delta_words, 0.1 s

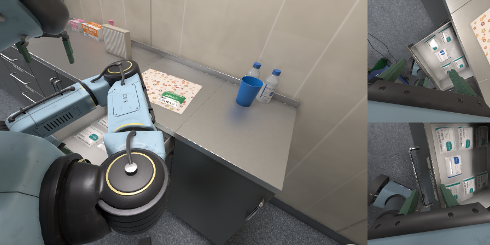R -339 511 325, 7 91 40, 49 -39 78, 55. L -402 271 547, 0 100 0, 97 0 22, 110. Camera 656, 8 67 74, 99 -12 0

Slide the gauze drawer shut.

R left 15 down 35 near 18 tipaway 4 tipright 1 close 8 L right 0 tipaway 0
